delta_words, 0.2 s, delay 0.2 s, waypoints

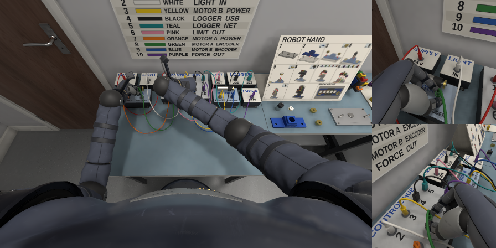R -1 579 510, -10 82 56, 98 0 18, 2, tips 15 34 125, 17 57 126, 6 45 64, -11 42 56, -22 41 51. L -228 579 469, 44 82 37, 64 0 -77, 2, tips 12 -34 125, 17 -56 126, 7 -45 64, -10 -43 57, -22 -42 51. Base. Head 0 63. Camera 667, 0 89 45, 100 0 0

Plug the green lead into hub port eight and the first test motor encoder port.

R down 7 near 1 tipnear 1 close 2t502510497i501489496m500500500r500501500l501500500 L left 1 down 8 near 1 tipnear 1 tipright 1 close 2t504489497i501511496m500500500r500500500l501501501 B500500501
